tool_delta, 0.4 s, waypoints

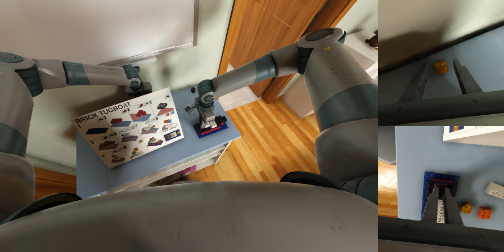R 72 652 376, 0 100 0, -36 0 93, 12. L -274 669 572, -5 95 31, 99 0 15, 56. Base. Head -5 61. Camera 719, 0 87 49, 100 0 0

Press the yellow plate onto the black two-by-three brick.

R499500501500500501500 L494500520500500501500 B500500500
